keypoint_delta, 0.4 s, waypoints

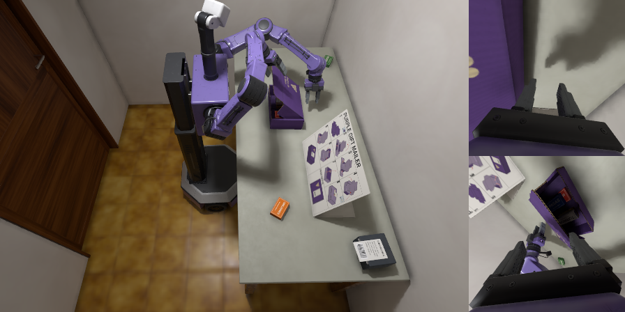R 193 892 1042, 55 84 -1, -73 48 48, 86. L 421 1111 1066, 6 95 -31, 100 -7 -2, 42. Base. Camera 1193, -1 85 53, 100 1 0

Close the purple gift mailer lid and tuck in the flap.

R521524502499501499500501500 L472509501 B500500500
